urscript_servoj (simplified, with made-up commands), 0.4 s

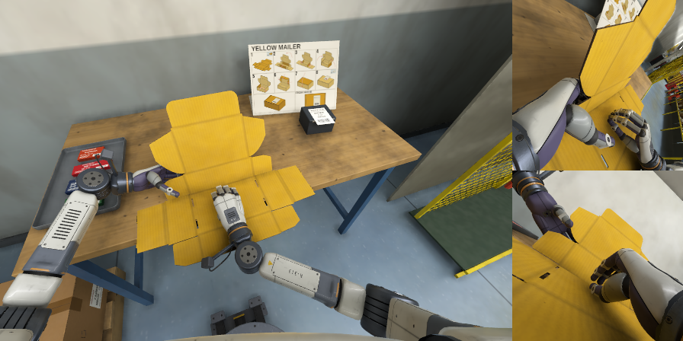R joints 18 13 -68 96 -75 -44 95, 505 110 20, 77 34 -54, 49 21 84, 3, tips 15 40 124, 21 58 126, 4 58 125, -12 59 122, -28 61 109. L joints 15 38 -9 88 102 -67 20, 527 210 76, -26 -92 -28, -95 19 25, 88, tips 15 4 124, 21 -98 125, 4 -98 125, -12 -99 122, -27 -96 107. Torso joints 671. Base. Head -2 49. Camera 127 -3 580, 66 -2 -75, -3 -100 0
right: servoj([0.3061, 0.2264, -1.1865, 1.6670, -1.3131, -0.7647, 1.6513])
right: rq_move(247)
right: set_thumb([0.015, 0.040, 0.124])
right: set_index([0.021, 0.058, 0.126])
right: set_middle([0.004, 0.058, 0.125])
right: set_ring([-0.012, 0.059, 0.122])
right: set_little([-0.028, 0.061, 0.109])
left: servoj([0.2600, 0.6696, -0.1585, 1.5277, 1.7829, -1.1665, 0.3557])
left: rq_move(22)
left: set_thumb([0.015, 0.004, 0.124])
left: set_index([0.021, -0.098, 0.125])
left: set_middle([0.004, -0.098, 0.125])
left: set_ring([-0.012, -0.099, 0.122])
left: set_little([-0.027, -0.096, 0.107])
set_torso([0.671])
set_base([0.000, 0.000, 0.0000])
set_head([-0.0329, 0.8496])

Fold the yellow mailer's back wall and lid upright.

right: servoj([0.3041, 0.2255, -1.1901, 1.6532, -1.3160, -0.7632, 1.6589])
right: rq_move(173)
right: set_thumb([0.016, 0.011, 0.127])
right: set_index([0.021, 0.057, 0.126])
right: set_little([-0.028, 0.060, 0.109])
left: servoj([0.2164, 0.6393, -0.1265, 1.5417, 1.7858, -1.1569, 0.1236])
left: rq_move(31)
left: set_index([0.021, -0.091, 0.126])
left: set_little([-0.028, -0.099, 0.105])
set_base([0.000, 0.000, 0.0001])
